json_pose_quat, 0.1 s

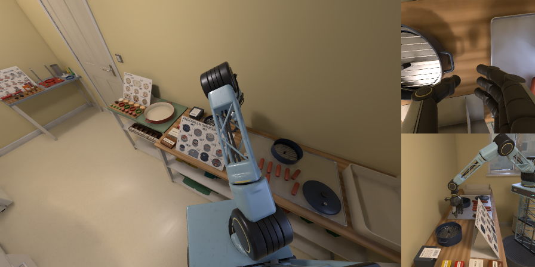R 767 -173 135, -6 -6 -100, -71 -70 8, 35, tips 0 -29 176, 30 27 178, 0 30 178, -30 26 178. Base. Camera 19 193 932, 66 -9 -74, -13 -99 0
{"arm": {"position": [0.767, -0.173, 0.135], "rotation": [0.038, 0.921, -0.387, -0.016], "gripper": 0.035, "thumb": [0.000, -0.029, 0.176], "index": [0.030, 0.027, 0.178], "middle": [0.000, 0.030, 0.178], "ring": [-0.030, 0.026, 0.178]}, "base": [0.000, 0.000, 0.000]}

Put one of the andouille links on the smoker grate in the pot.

{"arm": {"position": [0.723, -0.212, 0.133], "rotation": [0.033, 0.916, -0.399, -0.018], "gripper": 0.033, "index": [0.030, 0.026, 0.178], "middle": [0.000, 0.027, 0.178], "ring": [-0.030, 0.026, 0.177]}}
